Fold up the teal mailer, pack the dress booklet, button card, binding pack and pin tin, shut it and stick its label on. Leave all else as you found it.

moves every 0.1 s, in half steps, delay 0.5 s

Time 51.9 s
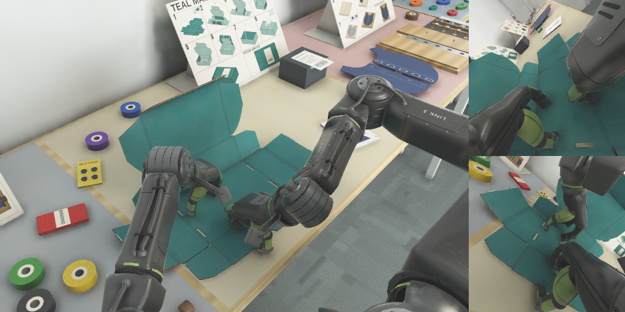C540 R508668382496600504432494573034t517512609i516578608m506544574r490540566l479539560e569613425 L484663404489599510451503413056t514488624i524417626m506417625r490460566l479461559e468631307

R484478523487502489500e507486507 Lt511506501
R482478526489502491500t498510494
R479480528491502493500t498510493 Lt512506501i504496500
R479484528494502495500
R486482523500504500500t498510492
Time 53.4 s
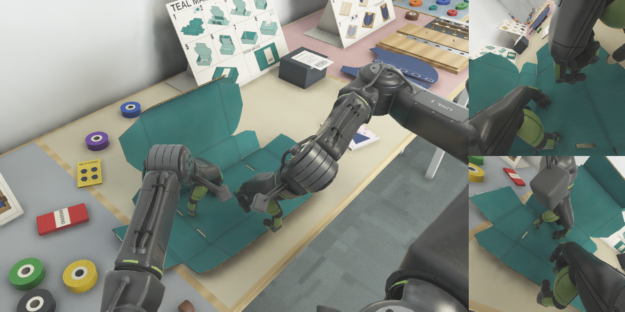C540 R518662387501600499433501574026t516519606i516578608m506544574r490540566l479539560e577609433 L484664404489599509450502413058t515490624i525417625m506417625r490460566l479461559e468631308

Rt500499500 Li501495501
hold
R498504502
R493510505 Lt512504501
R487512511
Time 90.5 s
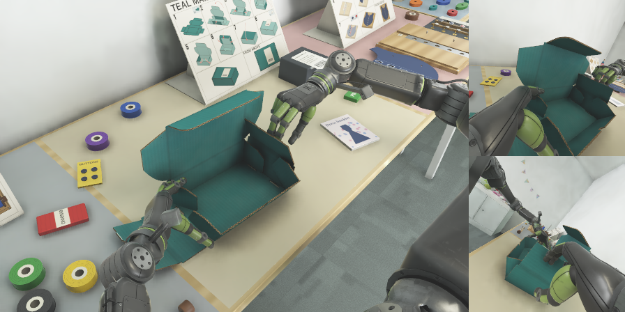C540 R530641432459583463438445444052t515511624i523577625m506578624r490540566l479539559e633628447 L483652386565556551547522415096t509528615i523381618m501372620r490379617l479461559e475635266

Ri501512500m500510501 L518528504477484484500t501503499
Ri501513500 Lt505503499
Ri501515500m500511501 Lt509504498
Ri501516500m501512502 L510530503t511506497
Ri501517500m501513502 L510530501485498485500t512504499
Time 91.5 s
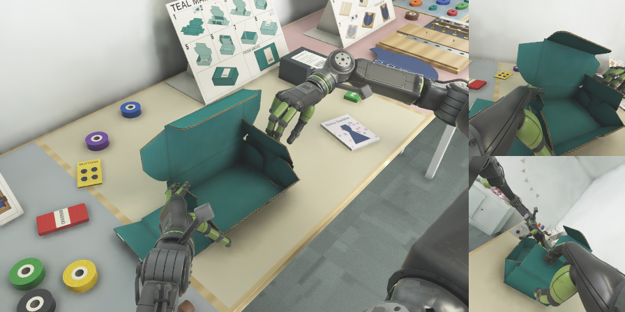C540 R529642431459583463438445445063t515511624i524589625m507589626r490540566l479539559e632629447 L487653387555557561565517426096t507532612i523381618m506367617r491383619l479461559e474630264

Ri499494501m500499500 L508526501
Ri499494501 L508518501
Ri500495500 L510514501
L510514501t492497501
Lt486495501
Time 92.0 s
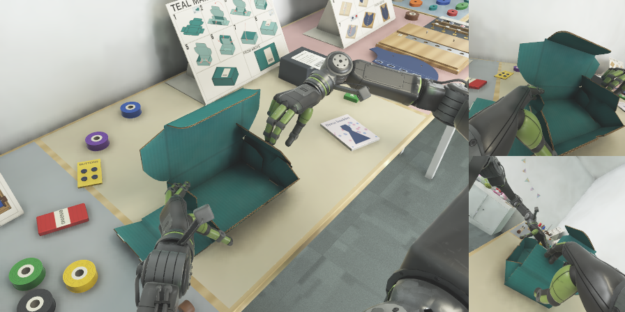C540 R528642431459584463438445444062t515511624i525591625m506584625r490540566l479539559e632629447 L487653387555556561565517426096t509531612i523381618m507368617r491383619l479461559e474630264

Lt486494500
Lt487497497
Lt493503495
Lt504504499
Lt510501503
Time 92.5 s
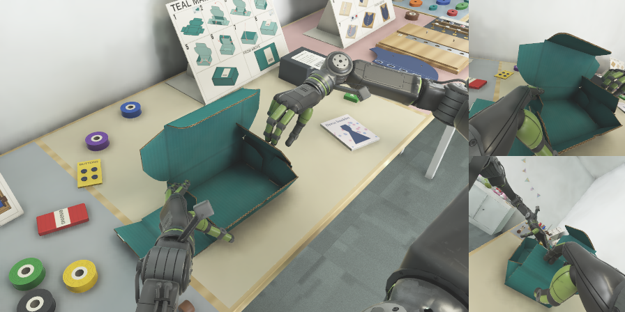C540 R528642431459584463438445444058t515511624i524583626m506583625r490540566l479539559e632629447 L487652388556557561565515426096t507530613i523381618m504369619r491383619l479461559e474629264

Lt511491509
Lt508479511
Lt506477509
Lt507471507
Lt507475504
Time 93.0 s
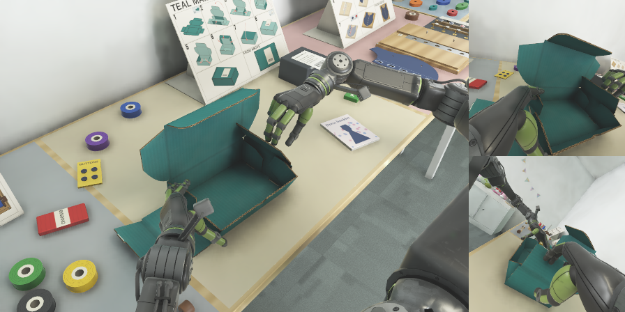C540 R528642431459584463438445444058t515511624i524583626m506583625r490540566l479539559e632629447 L487652388556557561566515426096t493527611i523381618m504370619r491383619l479461559e474629264

Lt508481500
L506524501t508491498
hold
hold
hold
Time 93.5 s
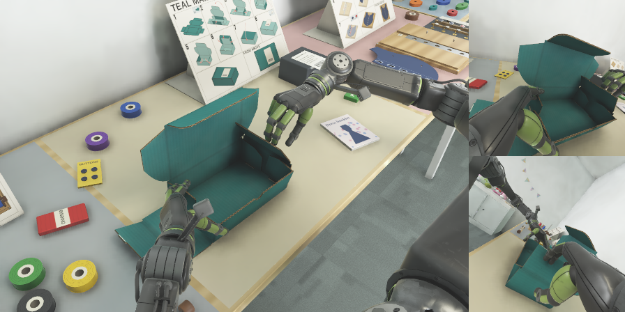C540 R528642431459584463438445444058t515511624i524583626m506583625r490540566l479539559e632629447 L488651387556557561566515426096t506501624i523381618m504372620r491383619l479461559e474629264

hold
R488504497502498498500
R477508492504496496500
R471516487507496495500
R469522487507496493500i499501500
R475526488507496493500
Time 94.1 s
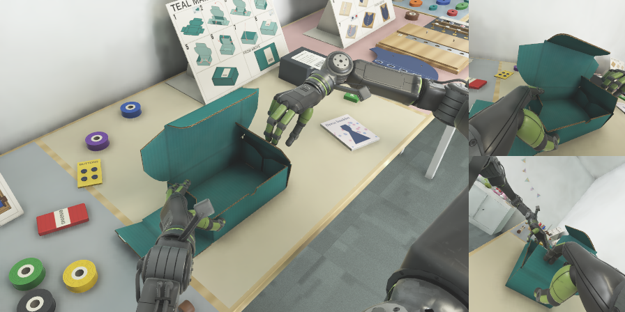C540 R528642431459584463438445444058t515511624i524583626m506583625r490540566l479539559e632629447 L488652388556557561566515426096t514492623i523381618m504372620r491383619l479461559e474629264

R483526490505498494500i499502500
R490518495502500496500i500501500
Rm500502501
Rm500502501
hold
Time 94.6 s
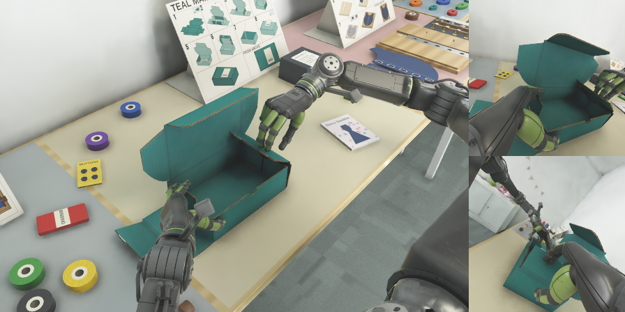C540 R523645428464587465438450440056t515511624i524582625m506582625r490540566l479539559e624629448 L488652388556557561566515426096t514492622i523381618m504372620r491383619l479461559e474629264

R498506500502500498500t500507500i500494500m500495501
R498506500502500496500t500513501i500488500m500489501
R498508498503500494500i500488500m500488500
R496512496507500493500t500503500i500498500m500497499e492484503
R492516495509500491500t501517496i499492499m499489497r500500498l500500499
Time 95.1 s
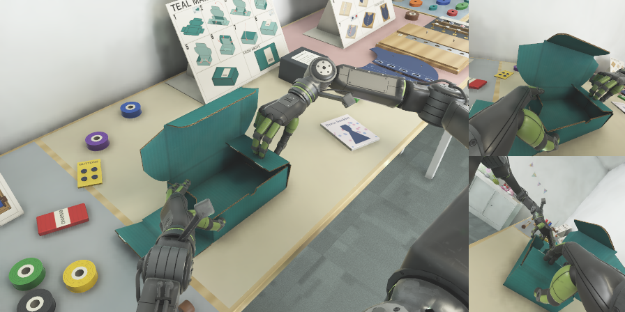C540 R522648427466588466437452439057t515511624i524583625m506582625r490540566l479539559e623629447 L488652388556557561566515426096t514492622i523381618m504372620r491383619l479461559e474629264

R491520493511500487500t501514497i499494499m500492498r500500497l500500498
R491522493513500485500t501512498
R493524493515500485500t500503500i500499500m500499500r500500498l500501498
R494528495516500483500t500501500i500501500
R496526498518500481500
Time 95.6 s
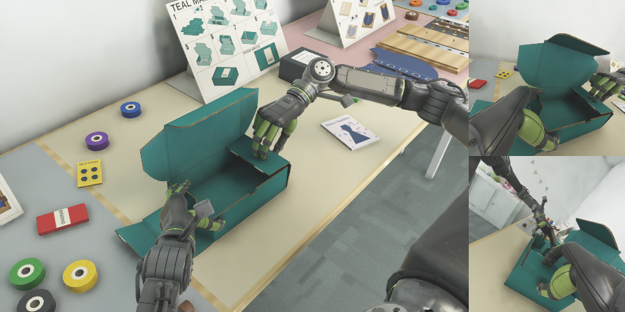C540 R521649427469590470436457437039t515521625i524573625m507575625r490540566l479539559e621627448 L488651387556557561566515426096t515492623i523381618m504372620r491383619l479461559e474629264

R500520500518500481500t500504499i500498500m500498500
R502512500511500487500m500497500
R500508500i500496500
Rt500503500
Rt500504500m500499500
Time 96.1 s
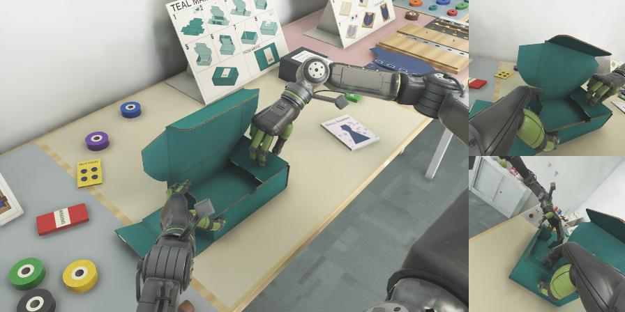C540 R520654426481597482431474433030t515525624i523570625m506571624r490540563l479540557e617622448 L488651387556557561566515426096t514492622i523381618m504372620r491383619l479461559e474629264

Rt500506499i500497499m500498500r500501499l500500499
Rt500507499i500496499m500497500r500501498 Lt499508501m497505503
Rt500508498i500495499m500496499r500501497l500500498 Lt497518500m500500501
Rt500507499i500497500m500497500l501501498 Lt496520499m499501500
Rt500504500i500499500m500499500r500500497l501501498 Lt495520496
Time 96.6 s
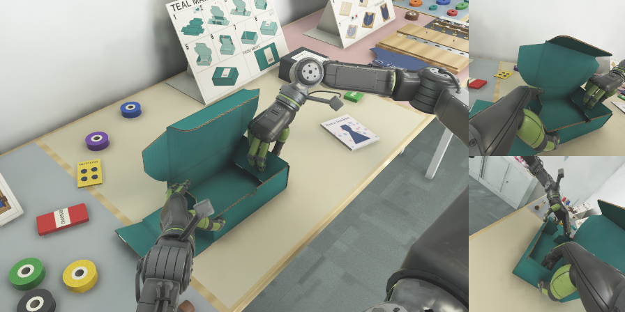C540 R520655426488599489429484431026t515527623i523568625m506568624r490540562l479540557e615620448 L488651387556557561566515426096t515492623i523381618m504372620r491383619l479461559e474629264

R500502500t500501500m500501500r499501498l500501498 Lt497516495
Ri501500500m500501500r499500499l500500499 Lt499508497m492506504
Rt500499500r500500501l500499501 Lt501501499
Rm500501500r500499502l501499502 Lt501499500
Rt499499500i499500500r500499503l501499503
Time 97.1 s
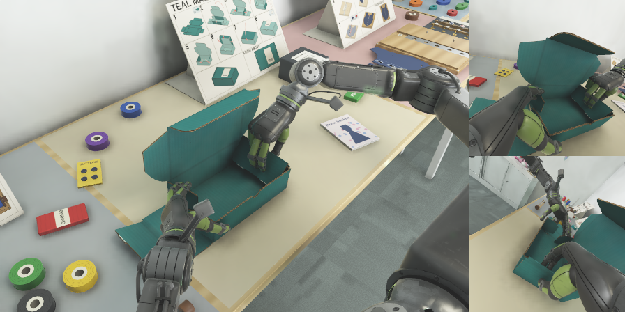C540 R520656427489599489429484431022t515529623i523566625m506566625r490541560l479541554e615620448 L488653387557557560566512426096t512510623i523381618m511366616r491383619l479461559e474629264

Ri499501500r500500503
Rr500500503l500500502
hold
Rt501500500l500500501
Rr500500501 L502510498494502495500
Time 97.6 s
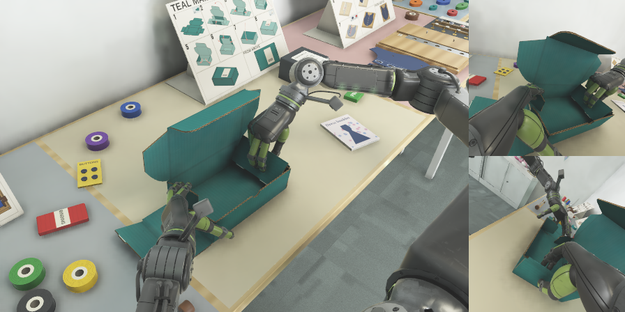C540 R520656427489599489429484431025t515527624i524567625m506568625r490541559l478540554e615620448 L488653387557557559566512425096t510519619i523381618m512365616r491383619l479461559e474629265

L499506494498510500500
Rt500501500i500499500m500499500 L491500491502516502500
Rt500502500i500498500r500500499 L483488486500518502500
Rt500503500l500500499 L478476482498520502500
Rt500502500r500500498 L466464471492520503500
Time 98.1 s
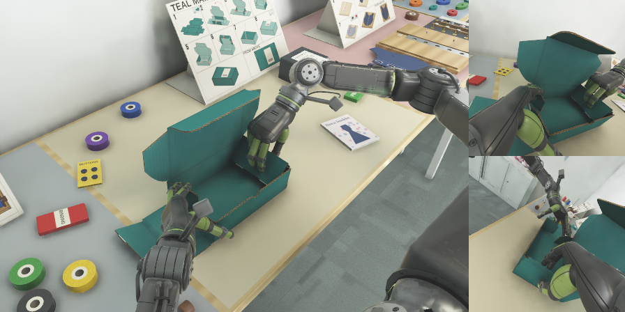C540 R520656426489599489429484431027t515526624i523568625m506569625r490541563l478540557e615620448 L488653387557557559565512425096t510519619i523381618m512365616r491383619l479461559e474629264

Rt500501500i500499500r500500499 L457454460485516507500
L456452454481514510500
Rt500499500r500500501 L462458456481512512500t501501500
Rm500500501l501500501 L476474474
L493490491496502504500
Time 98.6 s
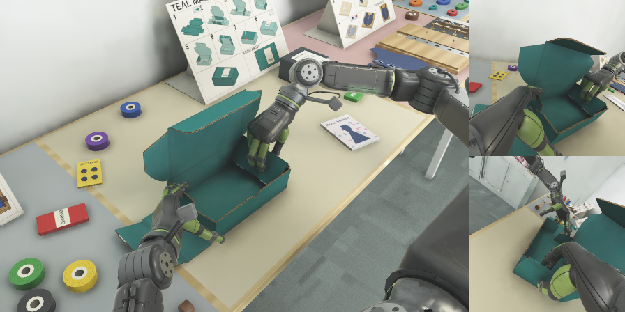C540 R520656427489599489429484431026t515527624i524568625m506568625r490541563l478540557e615620448 L485651384563558552555515418096t510519619i523381618m504370619r491383619l479461559e474628263

Ri500500499r500500501 L502498498
Rl500500501
Rr500500501
Ri500500501
L504498500
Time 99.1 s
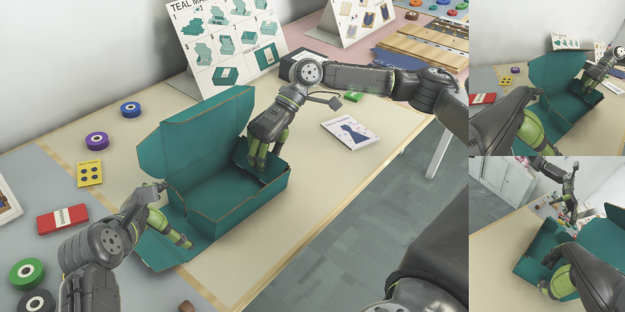C540 R520656427489599489429484431027t515526624i524568625m506568625r490541563l479540557e615620448 L474641373563569536544507410096t511520619i523381618m504372620r491383619l479461559e474623262

L504496498
Ri500499500 L504496498
Rr500500501
hold
hold
L504492504499504514500t504476505i501524508m503533506r498542503
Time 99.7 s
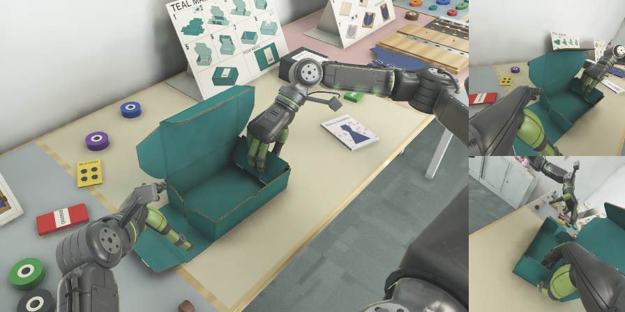C540 R520656427489599489429484431028t515526624i524569626m506569626r490541564l479540558e615620448 L474641373563569536544507410096t511520619i523381618m504372620r491383619l479461559e474623261

L505488508495510530500t504475505i501525508m503534506r498574478
L507484513494512540500t503477503i501521505m502528503r499569444
L505482512494514544500t501487501i500509500m500511500
L507482513494516548500t500492500i500507499m500511500
L507482513494516550500t500500501i500510500m500511500
L507482513492514547500t500501500m500505500
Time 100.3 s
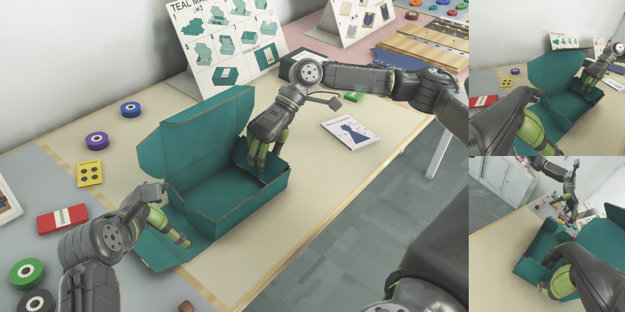C540 R520656427489599489429484431028t515526624i524569626m506569626r490541565l479540558e615620448 L474640373558574534541509409096t513509623i523393624m505389625r490406624l479461559e474622262

L507484513492514545500t500500499i500504500m500504500
L509486513494514542500t500499500i500502500e490486527
L511488515495512534500t500501500i500499500m500501500
L523494534486514519500t500494500i500504499m500504499r500500499
L539502558477518506500t501500500i500499500m500501500r500499500
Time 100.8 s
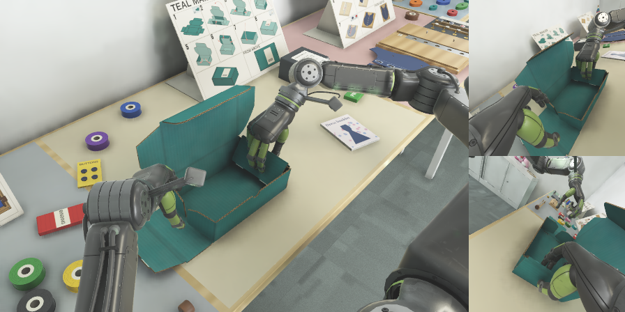C540 R520656427489599489429484431028t515526624i524569626m506569626r490541565l479540558e615620448 L474636377522595522521517404062t515492625i524415626m506415626r490460566l479461559e470621271

L555510577476522502500t501492500i500504500m500504500r500500499
L563518584482526500500t500501500i500499500m500498500r500500501
L554532571490534501500
L536546551496540500500m500498500
L515556531499548494500
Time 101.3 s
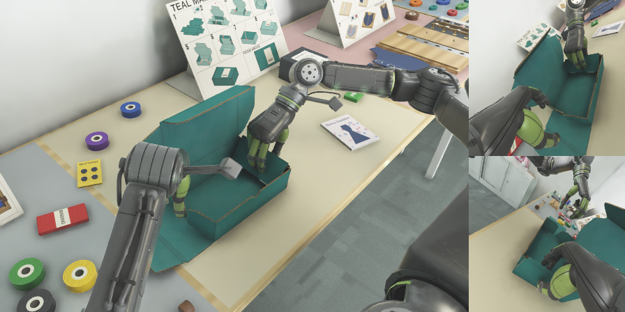C540 R520656427489599489429484431028t515526624i524569626m506569626r490541565l479540558e615620448 L478635385500600509503509400055t515489624i523418625m506419625r490460566l479461559e466619288

L501562516497554490500
L497562510495554486500
L499560508493552483500
L499556506493544485500
L500548504495534492500
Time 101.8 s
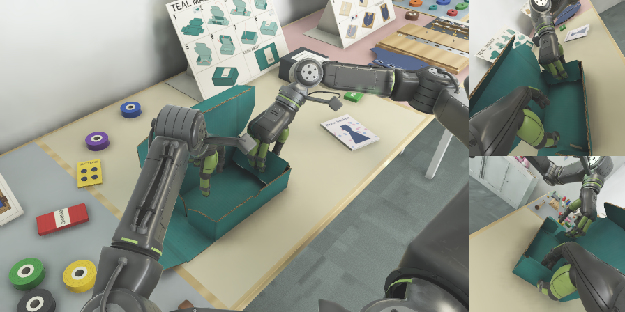C540 R520656427489599489429484431028t515526624i524569626m506569626r490541565l479540558e615620448 L490644401501600498473499404057t515489624i524417625m506417625r490460566l479461559e467622309

L502538500496518496500
L502528500
L500528498
L498536496498500502500m500498501
L498538496m500497502
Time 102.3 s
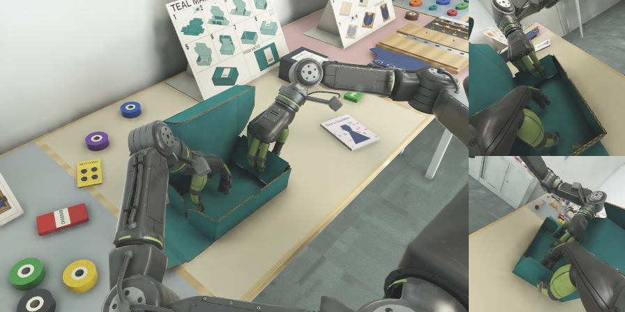C540 R520656427489599489429484431028t515526624i524569626m506569626r490541565l479540558e615620448 L489661403512599490433500426057t515489624i524417625m506417625r490460566l479461559e471631319

Lt499498500m499496502
hold
Lm499495503
R500502502502500498500t500504499i500498499m500498499 Lm499494503
R498504504509498491500t501518495i499491497m500491496r500500499l500500499 Lt498497501m498494504
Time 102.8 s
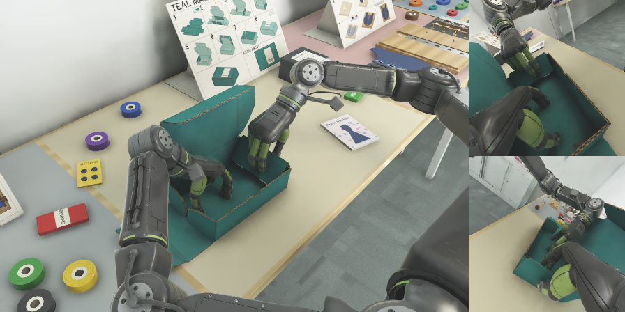C540 R521656426489599489429484431028t515526624i524569626m506569626r490541565l479540558e615620448 L490664404511599490429501430057t516491624i524417625m507420624r490460566l479461559e472633322

R495506506516498483500t502522494i499488497m500489496r500500497l500500498 Lt498496501m498493504
R495506508518500481500t502519494e470464497
R495506506520500482500t501519494i498489497m499489496r500500497l501501498e470466495 Lt498496501m498492504e501508492
R497506506520500482500t501519494i498488497m499488496r500501498l501501498
R497506508518500483500t501519493i498487496m499487495r500501498 Lt498496500m499491504
R499506510513500487500t502520492i498486496m499487495
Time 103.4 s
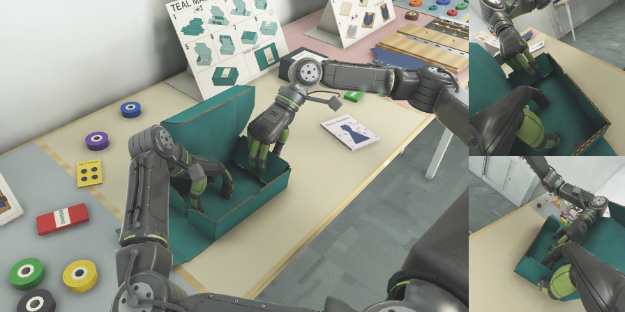C540 R521657427495600495429493430021t516531623i524567625m507567625r490541564l478540557e612618448 L490664404511599490429501430057t516491624i524417625m507420624r490460566l479461559e472633322

R499506510509500491500t502521492m499487495r499500498l500500499 Lm499491503
Lm499491503
Rt502521492i498486496m499486495 Lm499490503
R501504508t502522491i498485495m499486494r500501499l500500499
hold
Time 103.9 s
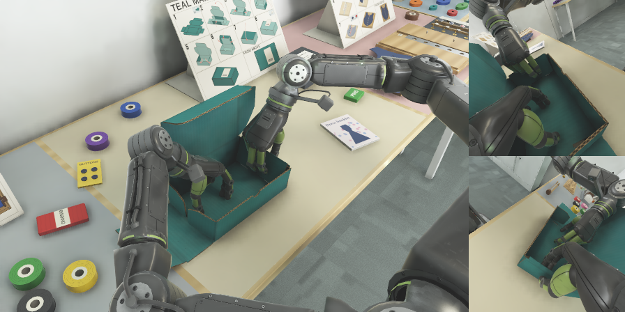C540 R521657428510599510430514430015t516535623i524565625m507566624r490542560l479541554e605611446 L490663404512599491429502430057t515489625i524417625m506419625r490460566l479461559e472632321

R501504508t502523489i498484494m500485493 Lm499490503
Rt503524489m500484493
Lm499489503
R501504506t502525488i498483493m499483492r500500499
R503502508491500507500
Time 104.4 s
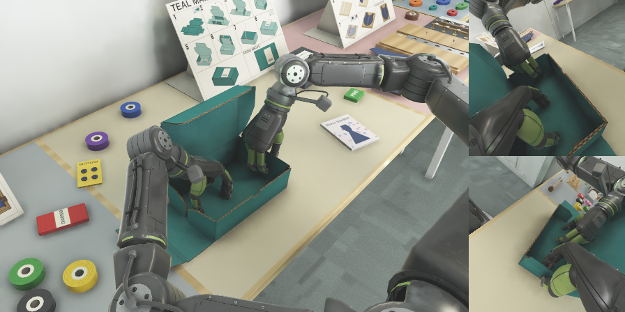C540 R522657428512599512430516430013t515536623i523564625m506565625r490542559l478541553e604611446 L490664403512599491429502430056t515489625i524417625m506418625r490460566l479461559e472632321

R505502508480500518500t502526487i497482493l500501499
R505500510476500522500t503527487i497481493m498482491 Lm499489503
R505500508478500520500t503529486i497478492m498479490r500501499
R501500508487500513500 Lt497498499m499488503
R501500506t504530485i496477491m499479490
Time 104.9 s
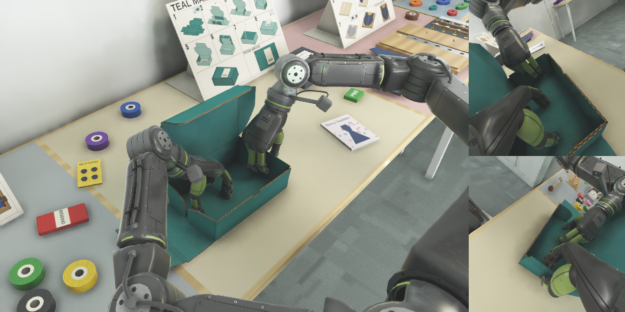C540 R522658428509599509430513430012t516537622i524564625m507564625r490542558l478541553e606612447 L489664403512599491429502430056t515489625i524417625m506418625r490460566l479461559e472632321

hold
Rt503531484i495477490m496479489r500500499l500500499 Lt497498500m499487504
hold
R500502504 L500538498
R497506506505502494500t506531483i497477490 Lt496498501
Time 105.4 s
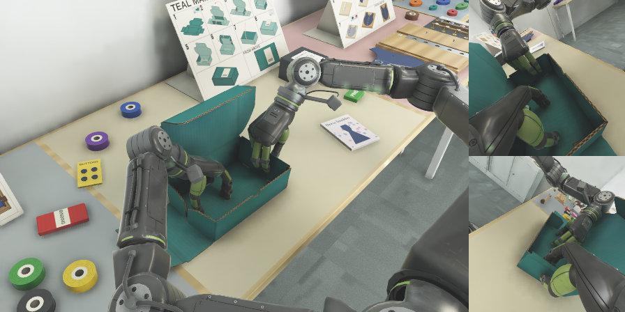C540 R522657428495600496430494429009t516539621i525563625m509563625r490543557l478542552e613618448 L490664403512599491429503430057t515489624i524417625m507418625r490460566l479461559e472632321

R495512506513502487500e480476498
R496520504516500483500 Lm498486503
R498524502514500483500
R498524502509500489500t503531483i491483491
Lm499486503
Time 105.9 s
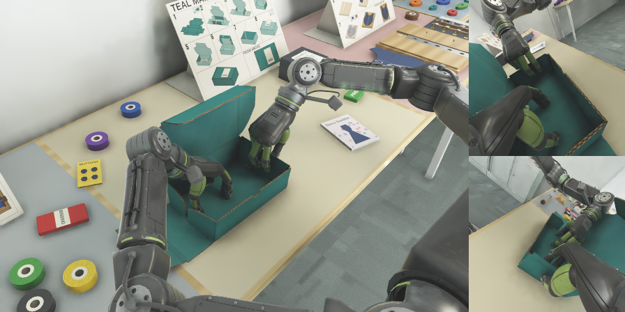C540 R522657428496600496430494429007t514539622i523562625m499561624r490543556l478542551e613618448 L490664403513599492429503430057t515489624i524417625m507418625r490460566l479461559e472633321

Rt504533481i493485493m504486493 Lt497499500m499485503
hold
R497522506498502498500 Lm500485503
R499516506492502505500
R499510506487500511500
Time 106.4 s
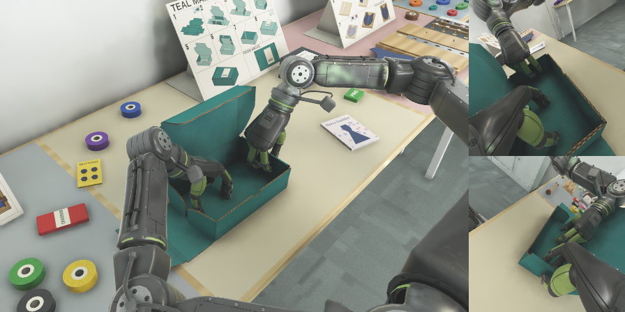C540 R522658428506600508430510430003t515540621i522558624m500558623r490543556l478542551e608612447 L490663403512599491429503430056t515489625i524417625m506418625r490460566l479461559e472633321

R498506504500500496500 Lt497500499
R494502499518502479500i498483492m503485492 Lm500484502
R494500499516502481500
R496500502505502494500
R498500504491500509500 Lm499484503
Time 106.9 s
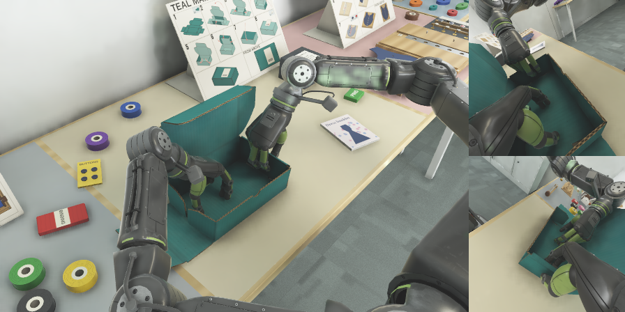C540 R522658428503600504429505429003t515540621i522558624m502558623r490544556l478542551e609613447 L490663403512599491429503429056t515489625i524417625m506418625r490460566l479461559e472633321

R502500504480500518500 Lt496501501
R501498506476500522500
R501498506478500522500
R501496506480502520500e534522505
R501496506480502518500 Lm498483503
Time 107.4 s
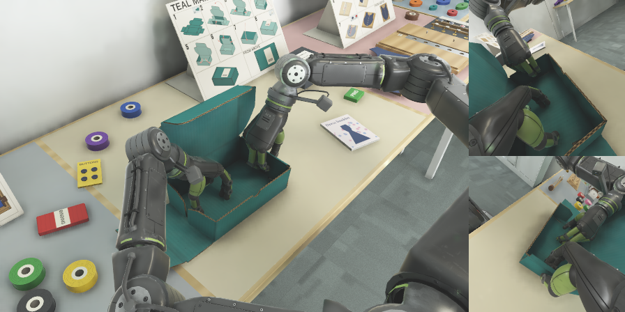C540 R522658428509599509430513430003t516540621i520559624m504558623r490543556l478542551e607612447 L489664403513599491429503429056t515489624i524417625m507417625r490460566l479461559e472633321

R501496506485502513500
R500496504
Lt496502500
hold
R498496504498502500500
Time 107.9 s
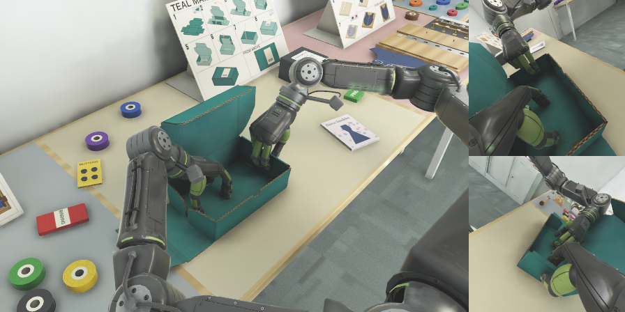C540 R522657429490599490430486430003t516540621i520558624m504558624r490544557l478542551e616620448 L489663403512599491429502429056t515488625i524417625m507417625r490460566l479461559e472633321

hold
R498498504500502496500t503526487i501486495m501488493
R496502502505502492500t502521491i502489496m501490494
R496502504500504496500t502517493i501491497m501492495 Lt496502500m498482503
R499500506489502507500t501515494i500493497m501493496 Lt496503500
R501502506483502515500t500514495i499494498
R503506506480502516500t500512495i499495498m500494496 Lm499482503
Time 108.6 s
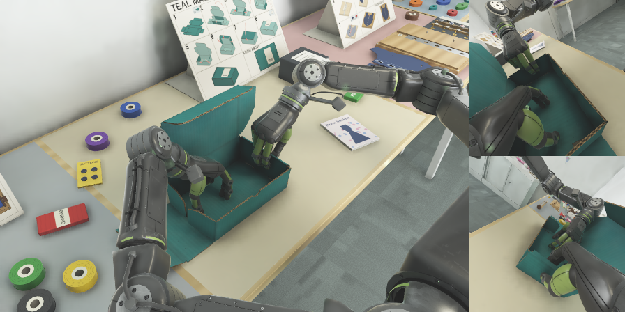C540 R522657429488599489431484430003t516541621i520558624m504558624r490544557l478542551e616620448 L490663403512599491429502430056t515489625i524417625m506418625r490460566l479461559e472633321

R501512506483500513500t500512495i499496498
R502520504489500507500t500511496m500494497
R500526504t500511496m500495497
R500530502498500496500t500510497i500496499
R500534502501500492500 Lt496504499
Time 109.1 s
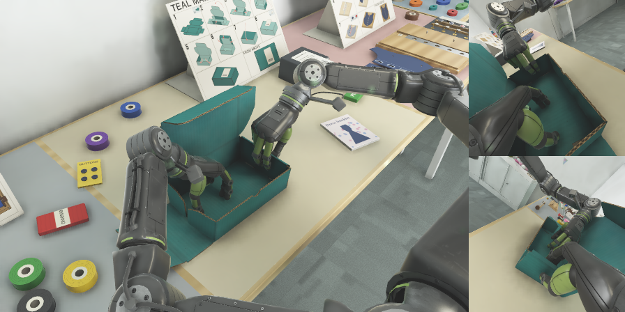C540 R522657429485598486430479431004t517540622i523559624m505559624r490544557l478542551e618622448 L490663403512599491429502430056t515489625i524417625m506418625r490460566l479461559e472633321

R498538502503500490500i499495498m501496498
R498540502503502488500
R498542502503502486500 Lt497503500m500481502
R498542502501500486500
R500542502
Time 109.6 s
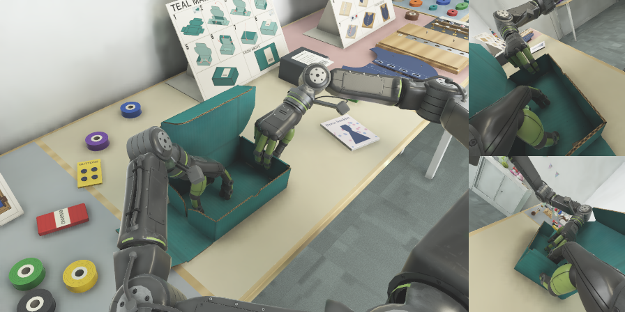C540 R522657429477595480433469433005t517539622i523559624m505559624r490544557l478542551e620626448 L490663403512599491429502429056t514489625i524417625m506417625r490460566l479461559e472633321

hold
hold
R496526498514500473500t501520491i499490496m499491495r500499500l501500501e474472500 Lt498504500m501481502
R492514495532500457500t503532482i498483493m499484492e446438497 Lt498504501m501481503
R491508493536500455500t503532481i497482492m499483491l501500500e436434492
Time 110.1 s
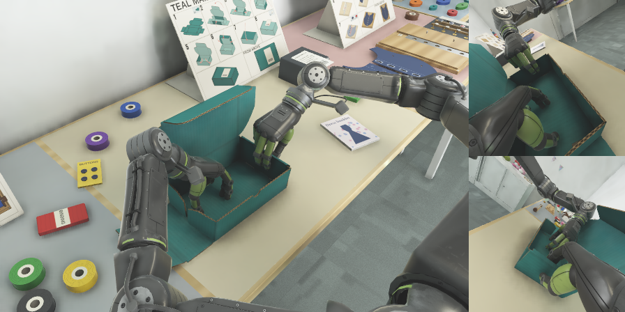C540 R522658429481597485431475432005t517540622i523559624m507559624r490544556l478542551e619624448 L490664403512599492429503429057t514489624i524417625m506417625r490460566l479461559e472633321

R492502495531500463500t503533480i496481492m498483492e439444487 Le502512500
R496502498518502476500t503535479r500500499
R498502502505502492500 Lm499481502
R499502508493500507500t506537477i501484493m502485493
R501502510484500517500 Lm499481502
